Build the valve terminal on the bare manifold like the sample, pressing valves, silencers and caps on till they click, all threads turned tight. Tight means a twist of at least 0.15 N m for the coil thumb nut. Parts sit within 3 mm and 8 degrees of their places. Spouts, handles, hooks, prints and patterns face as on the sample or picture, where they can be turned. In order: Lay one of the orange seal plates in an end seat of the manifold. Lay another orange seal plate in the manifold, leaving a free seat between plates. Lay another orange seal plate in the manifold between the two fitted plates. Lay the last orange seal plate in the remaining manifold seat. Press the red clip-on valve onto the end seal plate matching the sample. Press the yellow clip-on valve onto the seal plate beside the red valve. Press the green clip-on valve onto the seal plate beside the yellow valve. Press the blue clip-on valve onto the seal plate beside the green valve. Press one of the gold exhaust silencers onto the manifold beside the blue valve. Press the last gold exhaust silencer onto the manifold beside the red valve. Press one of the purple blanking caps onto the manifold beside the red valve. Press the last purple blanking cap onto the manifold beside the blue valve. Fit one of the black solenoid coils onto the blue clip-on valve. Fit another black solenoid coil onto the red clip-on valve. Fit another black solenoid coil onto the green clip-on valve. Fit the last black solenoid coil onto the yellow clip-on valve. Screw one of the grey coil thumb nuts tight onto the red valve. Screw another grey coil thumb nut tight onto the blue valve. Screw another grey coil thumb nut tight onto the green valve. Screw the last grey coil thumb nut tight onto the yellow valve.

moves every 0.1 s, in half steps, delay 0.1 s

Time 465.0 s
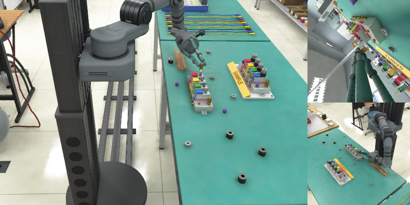C536 R557667558528510404498600509019e522606607

R502518501
hold
hold
hold
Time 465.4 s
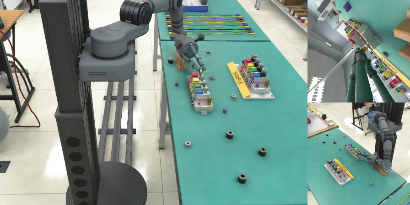C536 R557671558529510405497599509019e521610608

R499500498
R499502496501500498500
R499504496503500495500
R499508498
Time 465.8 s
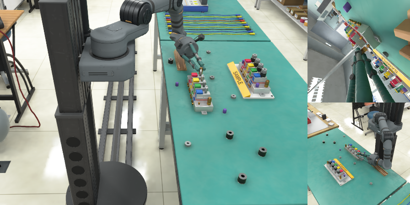C536 R557671557529510405497599510019e521610608

R500510500
R500512500
R500512500
R500512500
